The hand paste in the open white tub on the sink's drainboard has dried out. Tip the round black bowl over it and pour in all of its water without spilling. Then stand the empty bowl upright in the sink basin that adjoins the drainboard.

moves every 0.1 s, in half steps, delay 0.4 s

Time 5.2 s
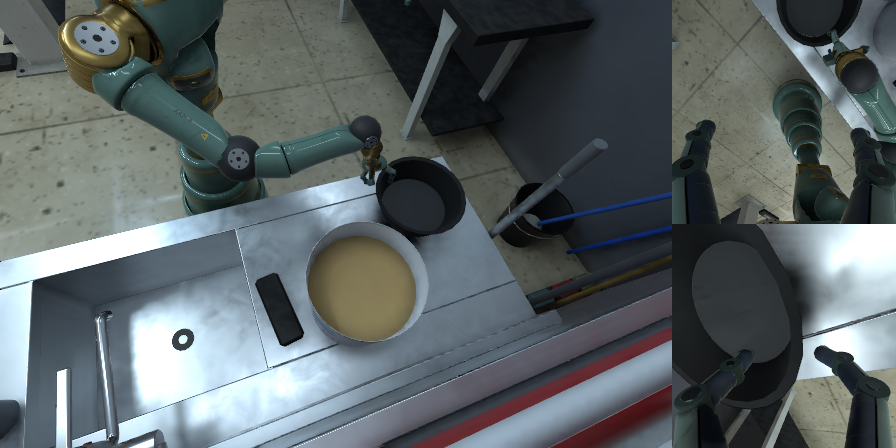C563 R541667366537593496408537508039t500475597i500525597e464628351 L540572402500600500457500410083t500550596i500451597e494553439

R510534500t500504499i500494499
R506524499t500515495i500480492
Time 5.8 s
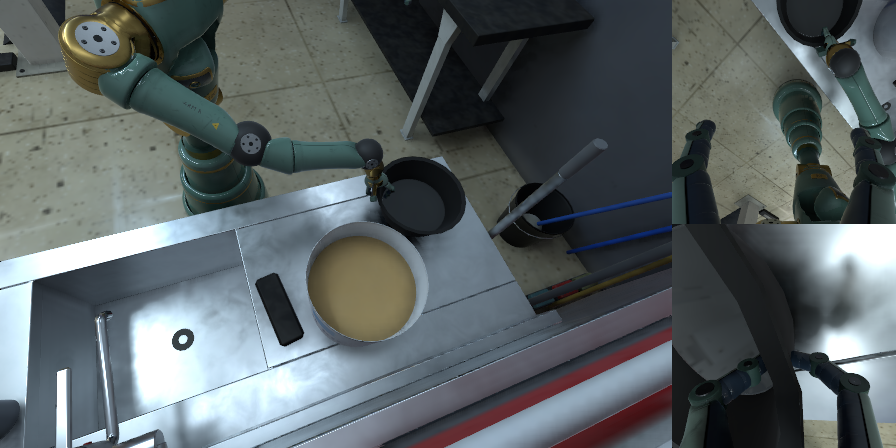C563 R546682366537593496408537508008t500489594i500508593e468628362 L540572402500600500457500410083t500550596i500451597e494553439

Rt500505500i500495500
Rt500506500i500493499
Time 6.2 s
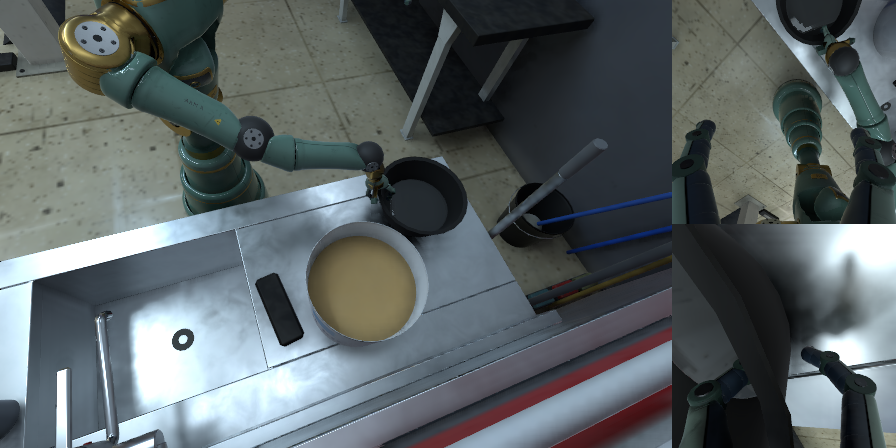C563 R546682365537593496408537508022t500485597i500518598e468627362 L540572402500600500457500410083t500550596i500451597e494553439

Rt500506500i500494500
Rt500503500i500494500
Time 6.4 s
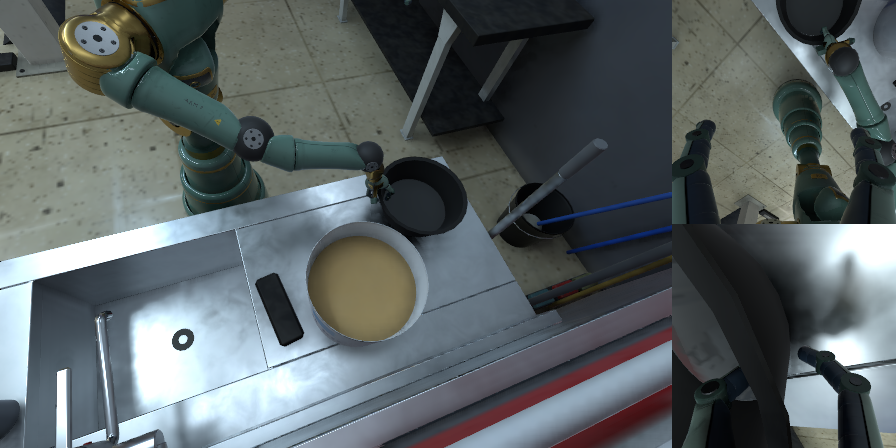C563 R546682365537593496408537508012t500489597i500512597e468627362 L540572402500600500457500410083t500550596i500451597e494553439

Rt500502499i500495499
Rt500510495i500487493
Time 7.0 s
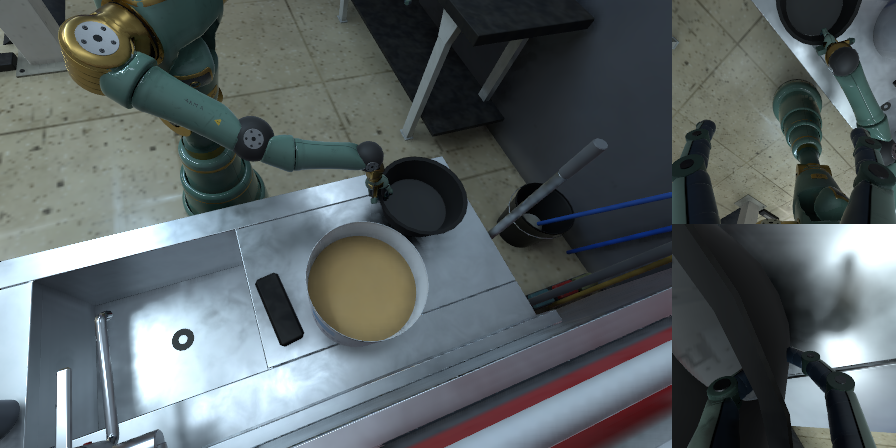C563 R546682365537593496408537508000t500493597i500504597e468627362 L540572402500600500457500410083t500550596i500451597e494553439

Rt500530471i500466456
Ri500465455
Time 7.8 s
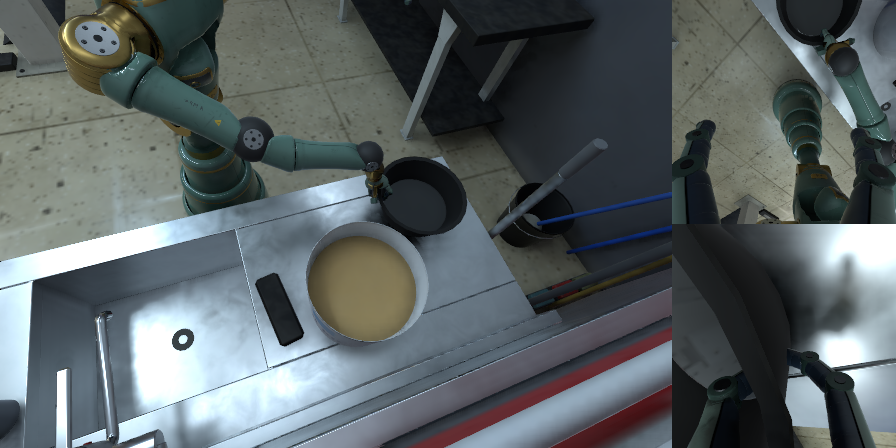C563 R546682366537593496408537508000t500496596i500503596e468628361 L540572402500600500457500410083t500550596i500451597e494553439

R496472501500500492500
R494460499499500487500
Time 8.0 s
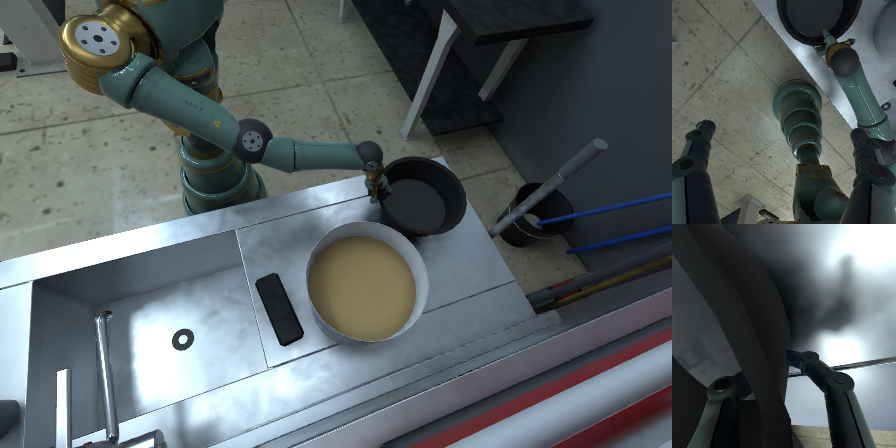C563 R545682366537593496408537508000t500496596i500503596e468628361 L540572402500600500457500410083t500550596i500451597e494553439

R494448499499500485500
R492434500499504485500
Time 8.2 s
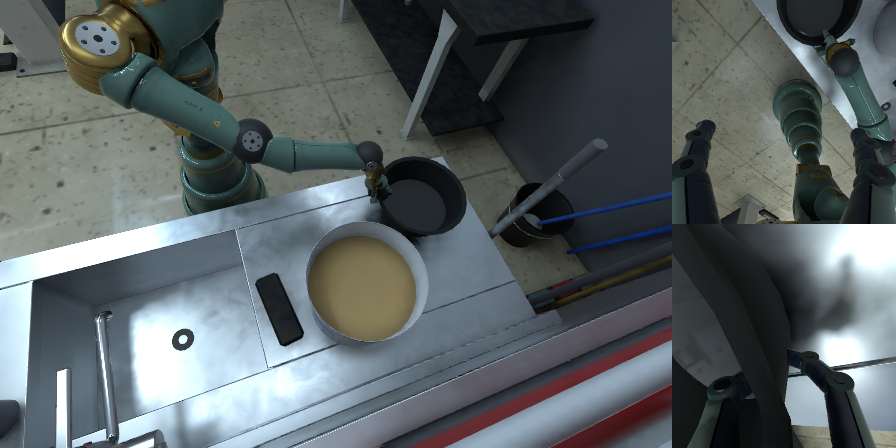C563 R546681366538592497408538508000t500495596i500503596e467628360 L540572402500600500457500410083t500550596i500451597e494553439

R489424502501506488500
R483414502499512494500
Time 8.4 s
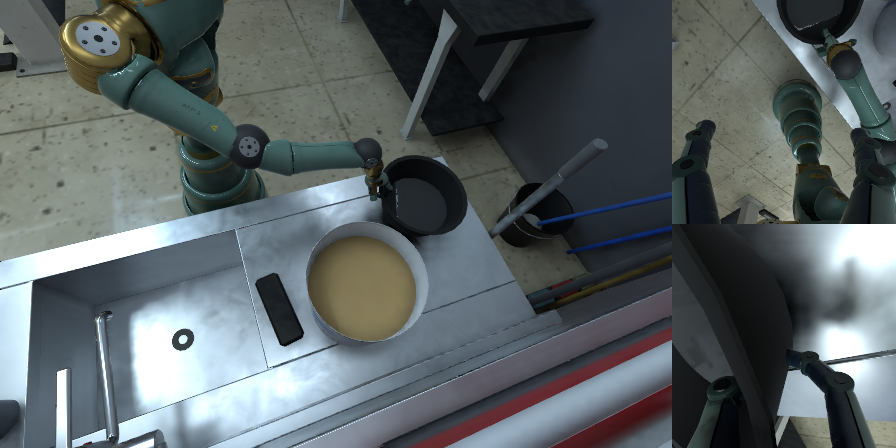C563 R546677366542591496410542508000t500495596i500503596e465629356 L540572402500600500457500410083t500550596i500451597e494553439

R479408504498518498500e503482484
R472406504500524500500
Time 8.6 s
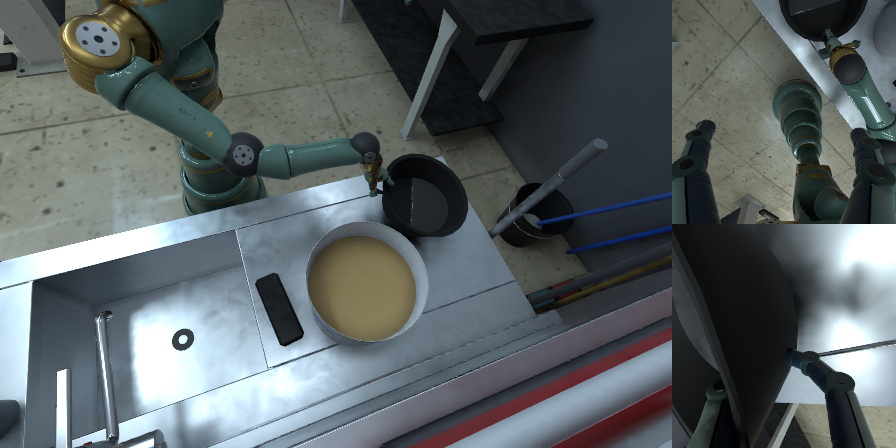C563 R545670365546589495412546509000t500495596i500503596e464629352 L540572402500600500457500410083t500550596i500451597e494553439

R469404503502528502500
R467404501501530504500
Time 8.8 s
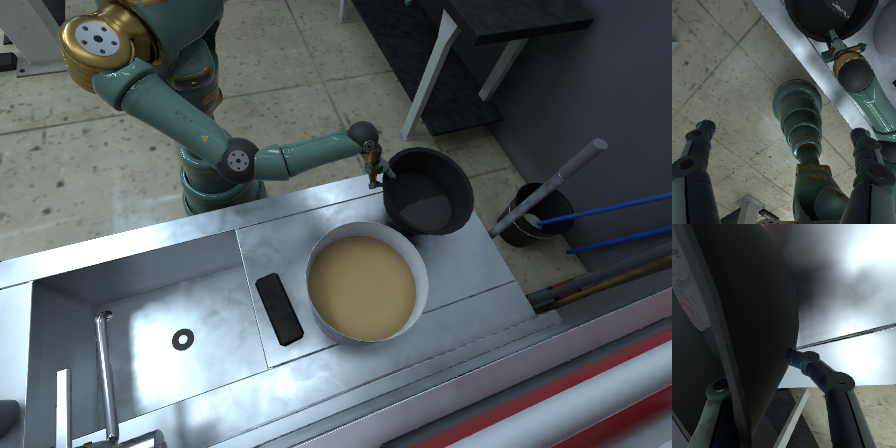C563 R544661366547588494413548512000t500495596i500503596e463628348 L540572402500600500457500410083t500550596i500451597e494553439

R465406502501532504500e515442487
R463414502503534505500e514430483
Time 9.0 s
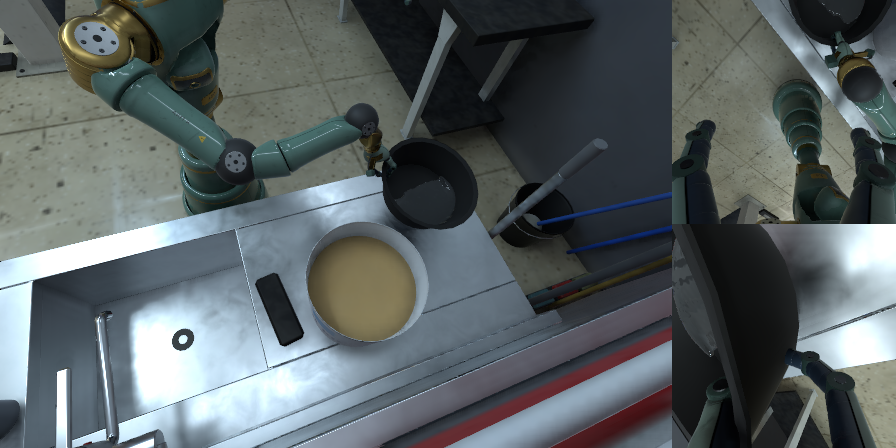C563 R541651366546588490414547520000t500495596i500503596e464626347 L540572402500600500457500410083t500550596i500451597e494553439

R463420500503536507500e509430486
R463428500505536507500e508436492
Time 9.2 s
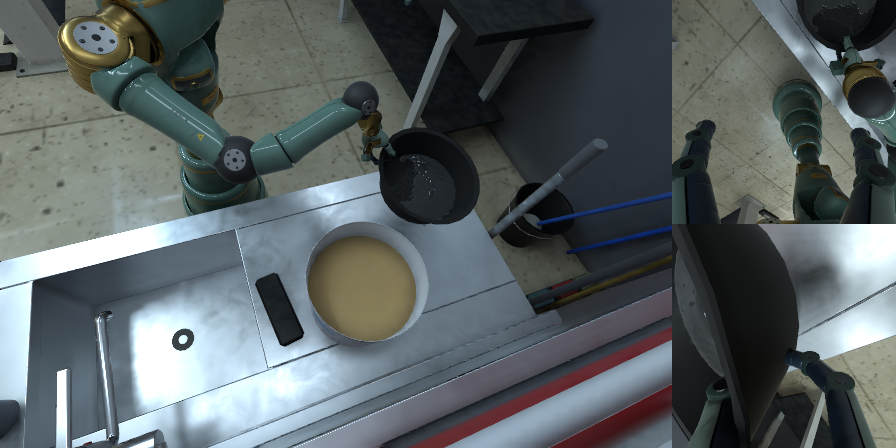C563 R537641366542590485416544530000t500495596i500503596e465622346 L540572402500600500457500410083t500550596i500451597e494553439

R466436499505534507500e504438493
R466444497505534507500e500440492
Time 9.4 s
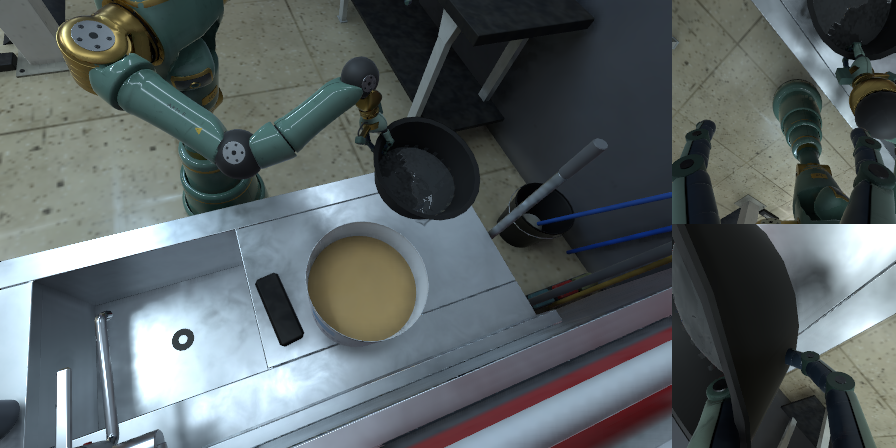C563 R533632366538591481419542541000t500495596i500503596e466614344 L540572402500600500457500410083t500550596i500451597e494553439

R464450496507534506500e494448489
R464456494507534506500e495458493
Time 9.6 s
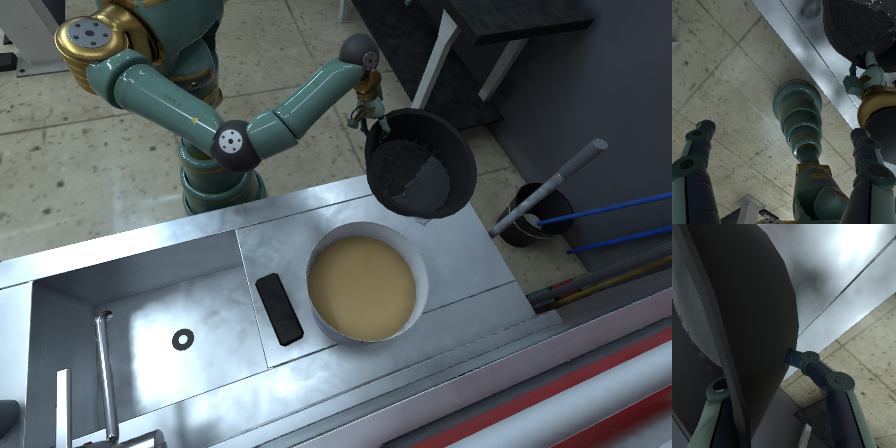C563 R529624366531592478424538553000t500495596i500503596e467607342 L540572402500600500457500410083t500550596i500451597e494553439

R465460492507534506500e493464492
R465466490507534506500e492468490
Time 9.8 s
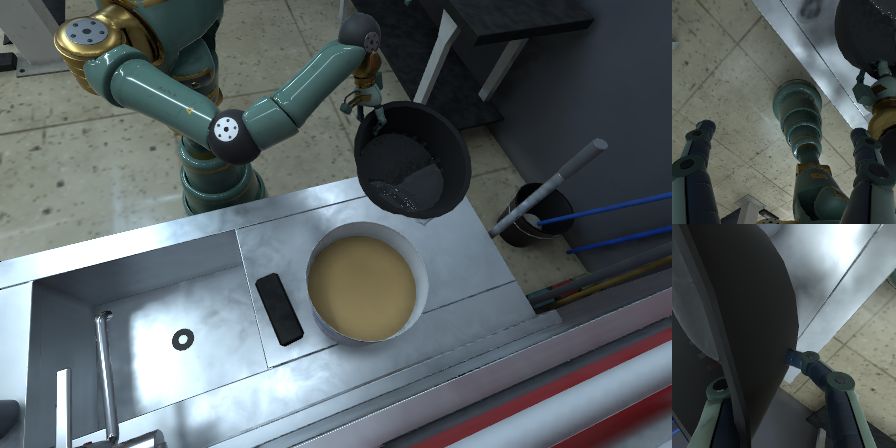C563 R526618366525594477430534563000t500495596i500503596e467600341 L540572402500600500457500410083t500550596i500451597e494553439

R466470488507534506500e487466487
R464472486507534504500e482466482
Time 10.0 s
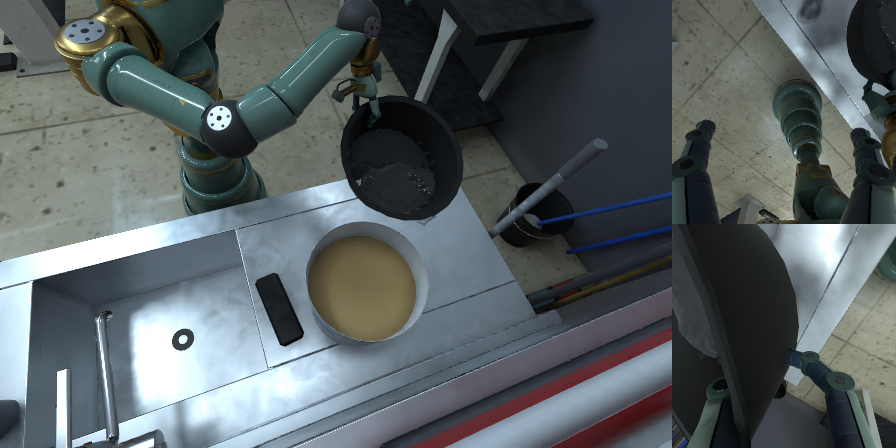C563 R522613365520595477438530573000t500495596i500503596e466596340 L540572402500600500457500410083t500550596i500451597e494554439

R464472486507532504500e480468481
R467474484508530502500e480474481
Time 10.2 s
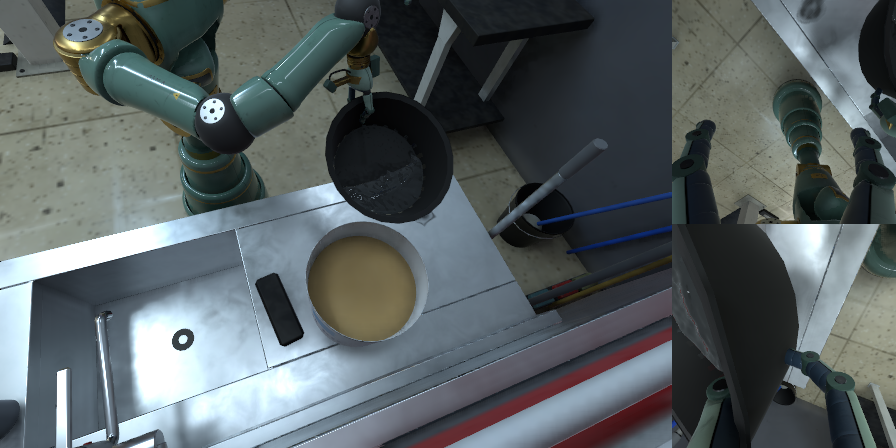C563 R518610364514597478448526581000t500495596i500503596e465592339 L540572402500600500457500410083t500550596i500451597e494553439

R470476485508526502500e481478484
R476482487506520501500e485484486
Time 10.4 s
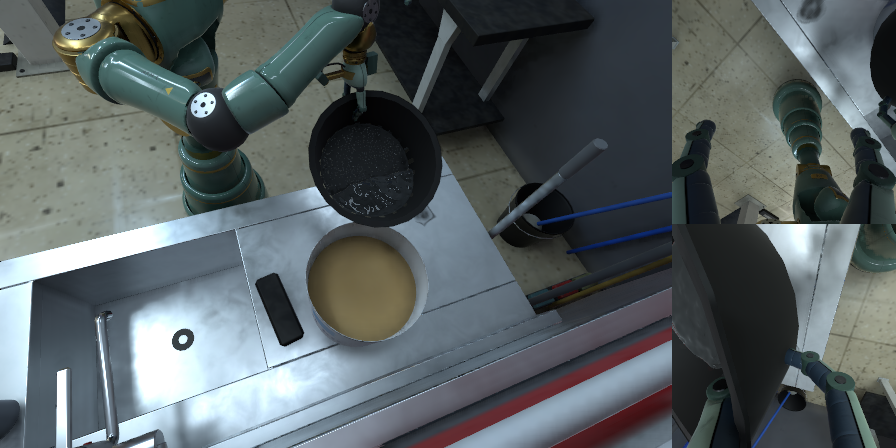C563 R515607362509598480459522588000t500495596i500503596e463588336 L540572402500600500457500410083t500550596i500451597e494553439

R482486490502516500500e490488492
R488490497e498492500
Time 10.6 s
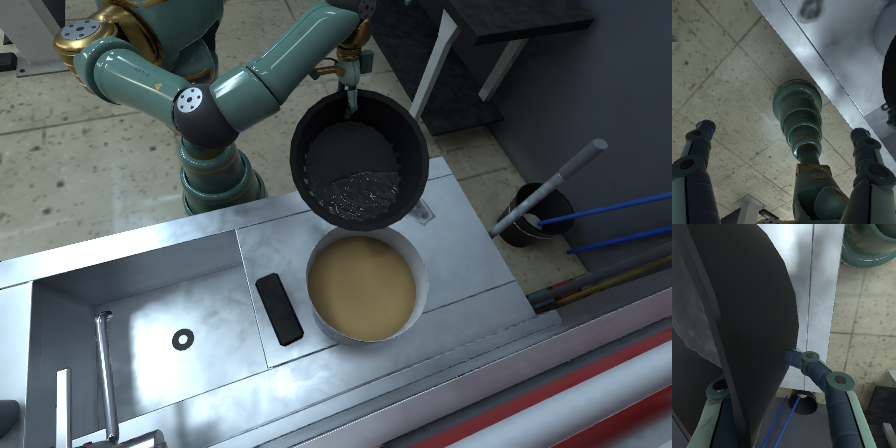C563 R511604360506598483469518594000t500495596i500503596e460585334 L540572402500600500457500410083t500550596i500451597e494553439

Re500496502
R498496502
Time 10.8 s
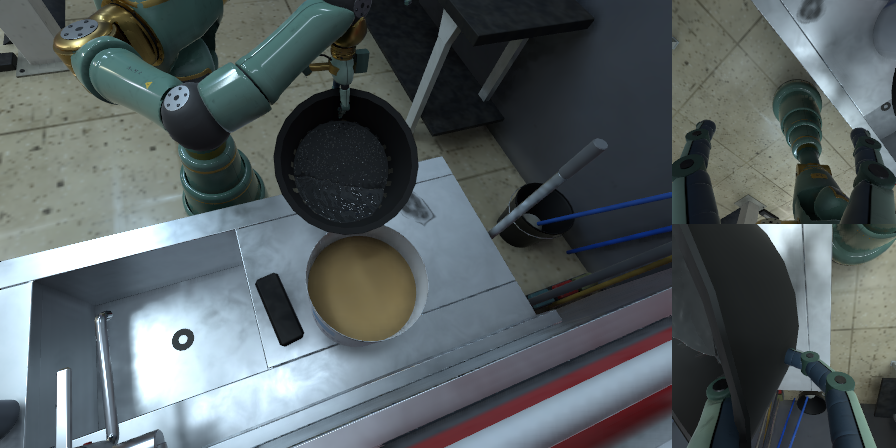C563 R509603359504599486477514596000t500495596i500503596e458584332 L540572402500600500457500410083t500550596i500451597e494553439

hold
hold
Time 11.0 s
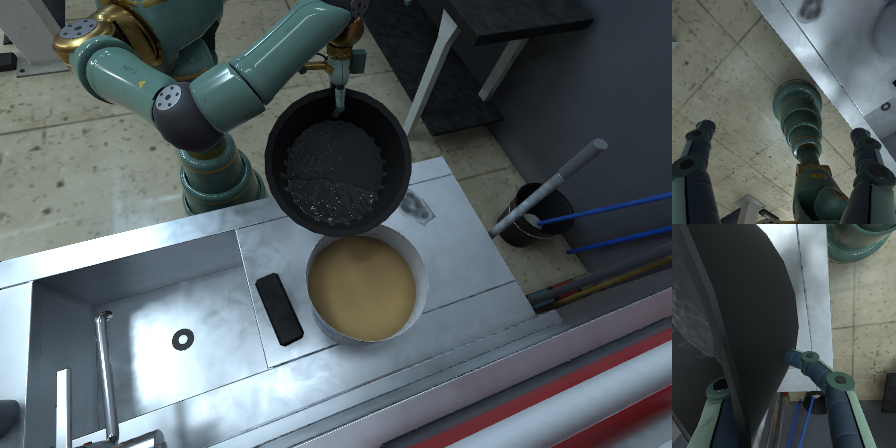C563 R507602358503599487480513597000t500495596i500503596e458583331 L540572401500600500457500410083t500550596i500451597e494553439

hold
R500498502496500499500
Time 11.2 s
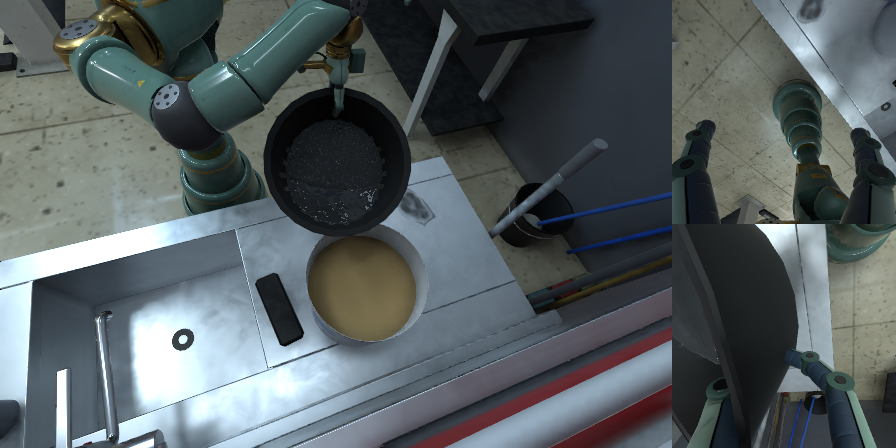C563 R508602358503599487480513597000t500495596i500503596e457583331 L540572402500600500457500410083t500550596i500451597e494554439

R500500502
hold
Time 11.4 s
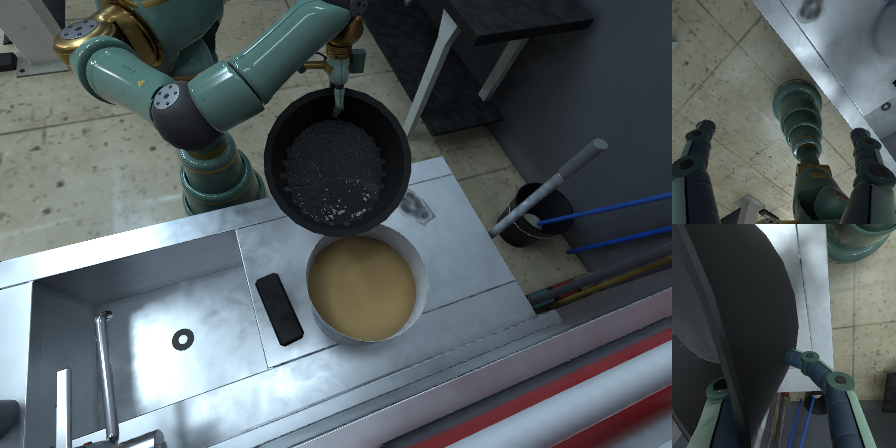C563 R508602358503599487480513597000t500495596i500503596e457583331 L540572402500600500457500410083t500550596i500451597e494554439

hold
R498496502
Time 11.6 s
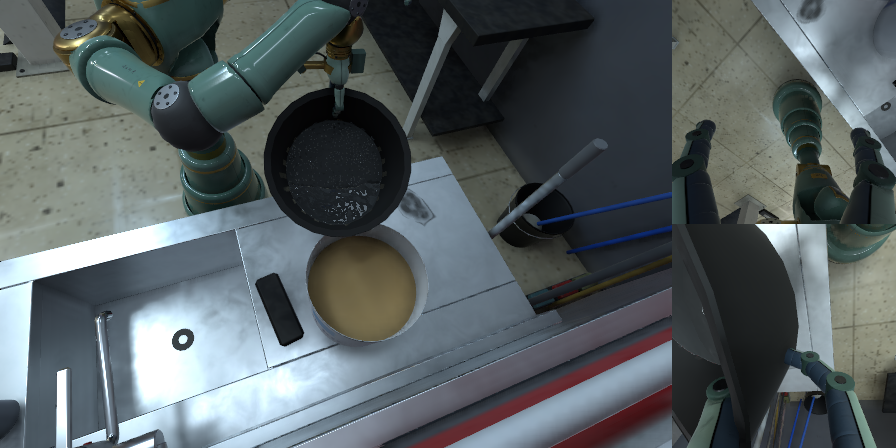C563 R508602358503599487480514597000t500495596i500503596e458583331 L540572401500600500457500410083t500550596i500451597e494554439

hold
hold
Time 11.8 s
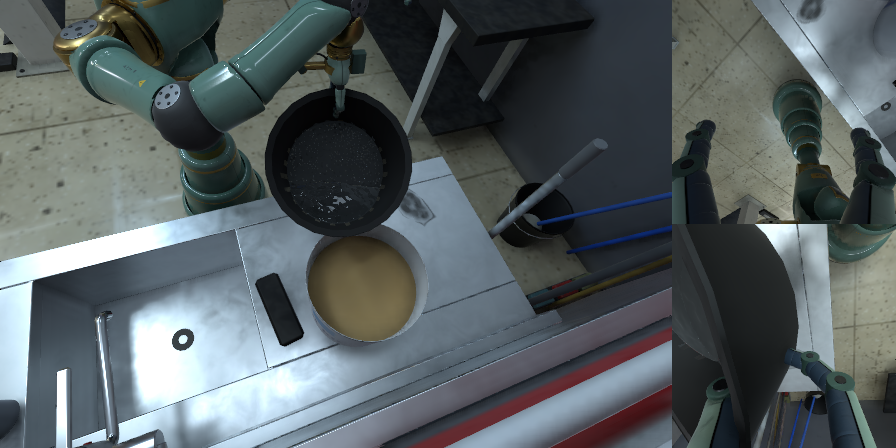C563 R508602358503599487480514597000t500495596i500503596e458583331 L540572402500600500457500410083t500550596i500451597e494554439

hold
hold
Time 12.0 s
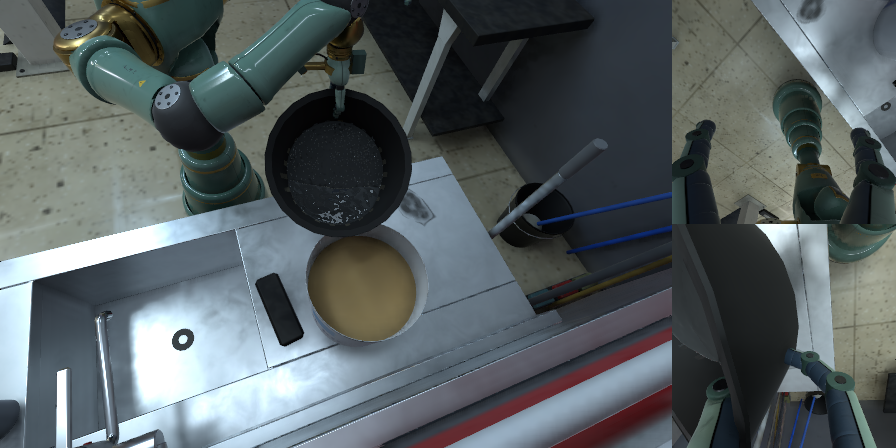C563 R508602358503599487480514597000t500495596i500503596e458583331 L540572402500600500457500410083t500550596i500451597e494554439

hold
hold
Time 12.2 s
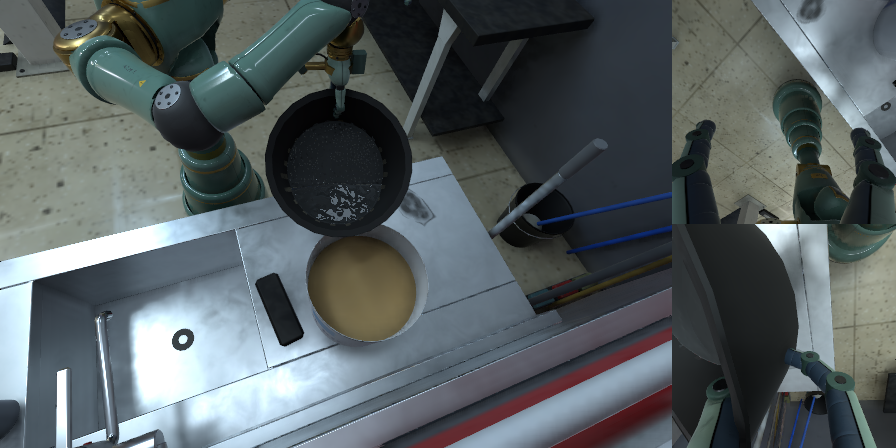C563 R508602358503599487480514597000t500495596i500503596e458583332 L540572402500600500457500410083t500550596i500451597e494554439

hold
hold
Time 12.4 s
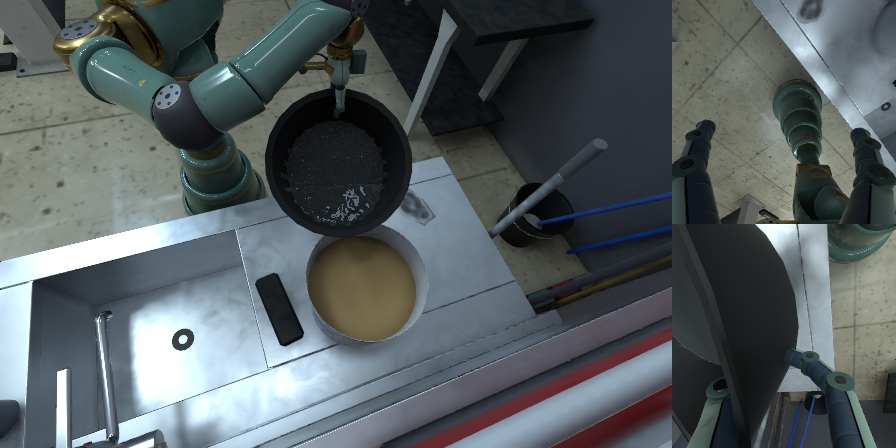C563 R508602358503599487480514597000t500495596i500503596e458583332 L540572402500600500457500410083t500550596i500451597e494554439

hold
hold
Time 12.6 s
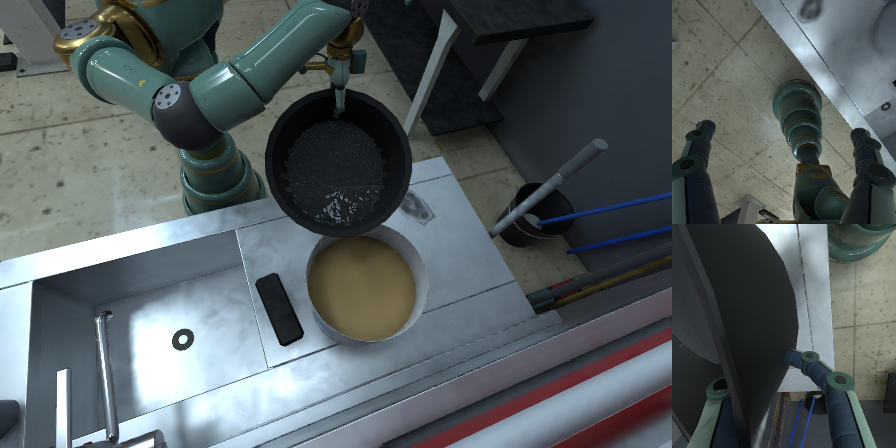C563 R508602358503599487480514597000t500495596i500503596e458583332 L540572402500600500457500410083t500550596i500451597e494554439

hold
hold
